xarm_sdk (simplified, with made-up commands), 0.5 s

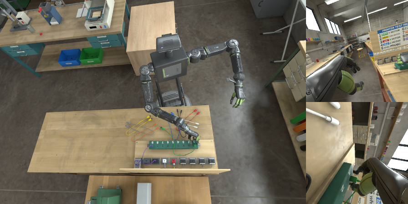R 680 10 68, 80 -16 -58, 22 97 3, 16, tips 15 25 124, 16 69 125, 6 44 65, -10 42 58, -22 41 52. L 501 383 227, 43 -45 -78, -88 0 -48, 34, tips 15 -22 124, 24 -71 125, 6 -71 125, -10 -40 66, -21 -39 59. Base. Camera 929 -197 1492, -46 -2 -89, 24 96 -15
right.set_servo_cartesian([680.5, 9.9, 67.8, 176.7, 54.2, 164.4])
right.set_gripper_position(145)
right.move_thumb(14.5, 25.1, 124.2)
right.move_index(15.7, 68.7, 125.5)
right.move_middle(6.4, 44.3, 65.2)
right.move_ring(-10.0, 41.8, 57.8)
right.move_little(-22.0, 40.9, 52.1)
left.set_servo_cartesian([501.3, 382.7, 227.3, -148.4, -23.4, -103.7])
left.set_gripper_position(302)
left.move_thumb(15.2, -22.2, 124.1)
left.move_index(23.6, -71.1, 125.4)
left.move_middle(5.9, -71.5, 125.2)
left.move_ring(-9.7, -40.4, 65.9)
left.move_little(-21.5, -39.3, 59.1)
base.move(0.0, 0.0, 0.0)

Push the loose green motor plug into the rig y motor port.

right.set_servo_cartesian([646.4, 11.3, 140.3, 174.8, 50.2, 159.0])
right.set_gripper_position(186)
right.move_thumb(14.5, 21.3, 124.1)
right.move_index(14.6, 71.9, 125.0)
right.move_middle(6.4, 43.5, 73.3)
right.move_ring(-10.0, 41.2, 64.0)
right.move_little(-21.4, 39.5, 58.5)
left.set_servo_cartesian([500.9, 382.7, 227.3, -148.4, -23.4, -103.7])
left.move_thumb(15.4, -22.2, 124.1)
left.move_index(23.5, -70.5, 124.9)
left.move_ring(-9.7, -40.5, 65.6)
left.move_little(-21.3, -39.3, 59.2)
base.move(-0.1, 0.0, 0.0)
